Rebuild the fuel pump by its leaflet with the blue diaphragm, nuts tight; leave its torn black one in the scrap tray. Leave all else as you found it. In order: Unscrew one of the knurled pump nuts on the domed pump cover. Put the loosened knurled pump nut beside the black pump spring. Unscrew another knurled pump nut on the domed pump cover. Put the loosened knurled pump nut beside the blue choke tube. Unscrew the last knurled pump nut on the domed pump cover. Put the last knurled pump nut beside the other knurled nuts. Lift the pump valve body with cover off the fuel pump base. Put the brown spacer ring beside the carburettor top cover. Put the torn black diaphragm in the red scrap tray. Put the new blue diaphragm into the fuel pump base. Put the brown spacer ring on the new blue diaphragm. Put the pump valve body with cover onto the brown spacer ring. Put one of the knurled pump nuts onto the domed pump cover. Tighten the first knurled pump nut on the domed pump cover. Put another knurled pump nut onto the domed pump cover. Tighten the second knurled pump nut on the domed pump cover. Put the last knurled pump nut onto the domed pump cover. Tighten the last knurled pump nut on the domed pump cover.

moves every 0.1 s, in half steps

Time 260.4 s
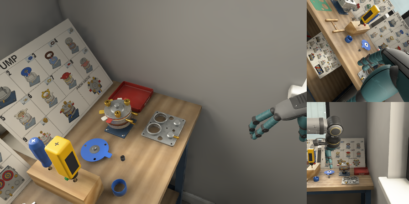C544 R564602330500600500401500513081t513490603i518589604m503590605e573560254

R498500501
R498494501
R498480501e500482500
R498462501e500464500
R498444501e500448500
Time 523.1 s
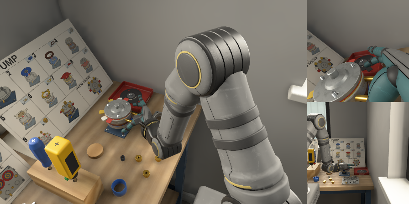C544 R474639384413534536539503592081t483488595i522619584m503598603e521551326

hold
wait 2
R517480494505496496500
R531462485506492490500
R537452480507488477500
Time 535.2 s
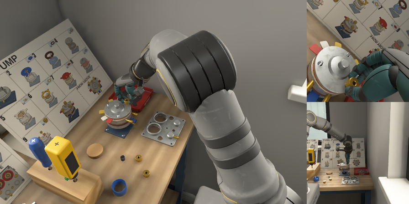C544 R475632392500600499417500555011t512527604i520550605m505551604e513547314

R501504502501634497500
R499504503502632499500e375564391
R497500504504632500500t503515495i498493497m500493498
R495496504506632499500
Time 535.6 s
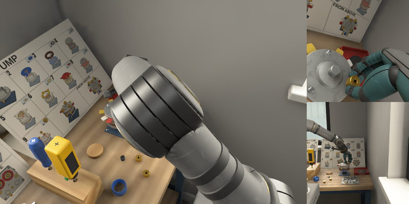C544 R475633392500600497475503597011t512528604i521552605m505551604e497553299

R495494504508634498500
R495496504505634497500
R497496504505634497500
R497498504503634496500
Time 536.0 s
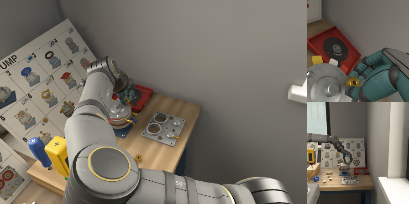C544 R475632392499600499547502588011t512527604i520551604m505551605e480578292

R499500503503634496500
R499500503501634497500
R501502502501632497500t505516495i499493498
R501502502501626497500
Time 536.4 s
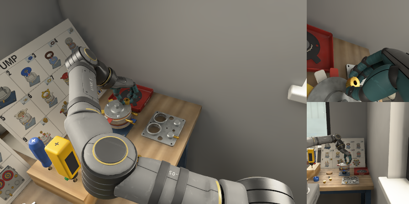C544 R475632392499600500594501533011t511528604i520551604m505552605e480589308

R501502502499612498500
R503500501499578498500
hold
hold
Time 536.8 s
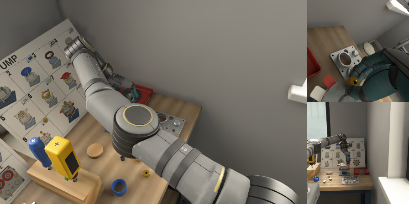C544 R475632393500600501599500484011t512528604i520552605m505552605e490592328

hold
hold
Rt504514495
R501500502500498500500t502507498i499496499m500497499
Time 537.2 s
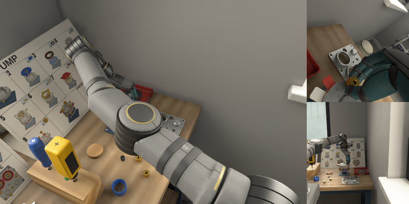C544 R475632392500600500598500482011t513528604i520552605m505552605e490592329

R501500502500490500500t499500500i500501500m500501500
R501500502500468500500t500499500e465500450
R501500502500442500500t500499500i500502500m500502500
R500498500500408500500t501498500i500502500m500502500
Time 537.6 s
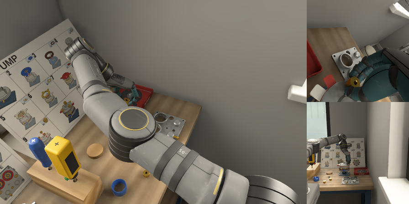C544 R475632393499600500600501496015t513526605i521553605m505554605e486591323

R500496500502380499500i500503500m500503500
R499496498501360497500t500498500i500501500e457468345
R501496497503352496500
R504496498503350496500t500498500
